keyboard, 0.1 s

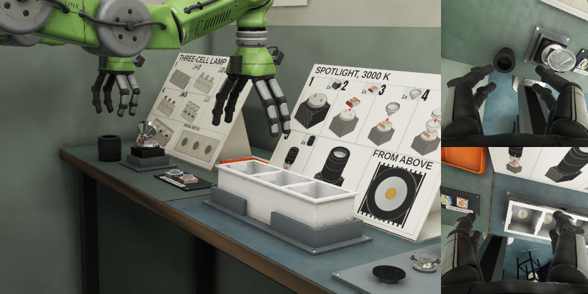R 60 185 1171, 1 100 5, 73 2 -68, 126, tips 18 -74 147, 18 74 147, -18 74 147, -18 -74 147. L -264 211 1531, -3 100 -5, 74 -1 -67, 69, tips 19 43 147, 18 -42 146, -18 -42 147, -18 42 146. Camera 346, 0 20 98, 100 -1 0

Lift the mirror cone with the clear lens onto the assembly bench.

L> d16 r3 s6 q4 j1 x1
